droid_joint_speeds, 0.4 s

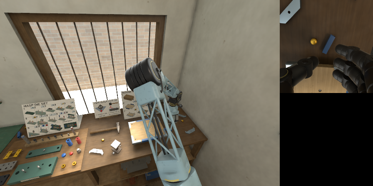R joints -20 43 -54 112 45 50 118, 627 -213 138, 0 0 -100, -100 -6 0, 30, tips 0 -28 176, 30 26 178, 0 25 178, -30 25 178. Torso joints 479. Base. Head -12 33. Camera 27 185 870, 82 -18 -55, -21 -98 0

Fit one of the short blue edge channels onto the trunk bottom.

[0.17, 0.27, -0.01, 0.02, 0.37, -0.03, 0.43, 0.80, 0.000, 0.000, 0.000, 0.000, 0.000, 0.000, 0.000, 0.000, 0.000, 0.000, 0.000, 0.000, 0.002, 0.000, 0.000, 0.000, 0.00, 0.00]
